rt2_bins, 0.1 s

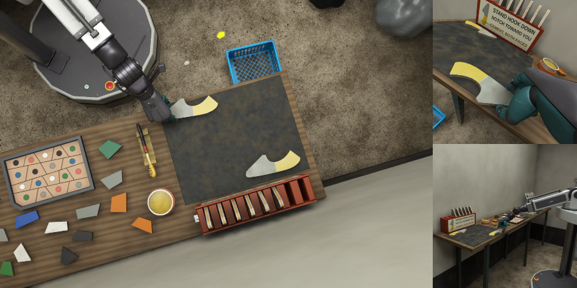R 609 -204 822, 16 20 -97, 75 -66 -1, 11, tips 16 33 121, 15 86 123, 6 33 80, -9 30 73, -17 31 64. Base. Camera 850 -344 2144, -4 8 -100, 90 44 0

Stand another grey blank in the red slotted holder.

0 130 129 144 123 137 126 255 127 124 129 127 132 127 127 128 127 128 128 127 128 128 127 128 128 128
